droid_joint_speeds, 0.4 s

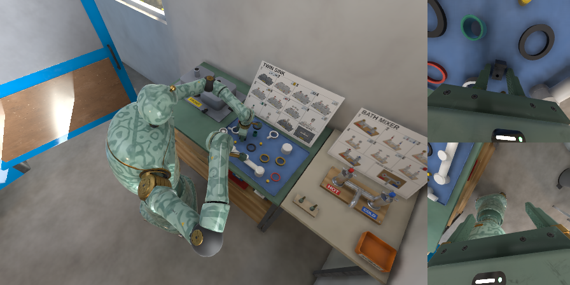R joints 137 50 -88 126 -99 123 -143, 366 -189 292, 0 0 -100, 0 -100 0, 110. L joints 96 31 -96 88 113 -95 60, 561 156 18, 0 -1 -100, -44 -90 1, 35. Torso joints 220. Base. Camera 314 -567 1067, 5 56 -83, 99 -12 -3

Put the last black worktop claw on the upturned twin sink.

[0.00, 0.00, 0.00, 0.00, 0.00, 0.00, 0.00, 0.00, 0.00, 0.01, 0.00, 0.01, 0.00, 0.00, 0.00, 0.88, 0.000, 0.000, 0.000, 0.000]
